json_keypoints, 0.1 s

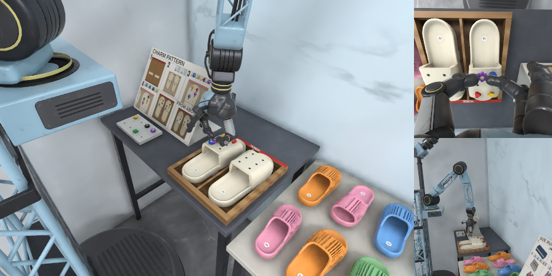R 452 -122 902, -8 2 -100, 2 100 2, 13, tips 0 -21 158, 30 100 174, 0 16 160, -30 100 174. Camera -1 -584 1399, 53 59 -61, 75 -67 1
{"arm": {"points": [461.8, -124.3, 1021.9, 451.6, -138.7, 902.0, 452.2, -105.5, 902.6], "thumb": [0.0, -20.7, 157.9], "index": [30.3, 100.1, 174.1], "middle": [0.0, 15.8, 159.9], "ring": [-30.3, 100.1, 174.0]}}

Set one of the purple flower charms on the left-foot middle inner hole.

{"arm": {"points": [492.6, -143.3, 1025.6, 481.0, -144.9, 905.8, 487.2, -125.9, 906.6], "thumb": [0.0, -17.7, 156.9], "middle": [0.0, 11.0, 157.8], "ring": [-30.3, 100.6, 173.4]}}
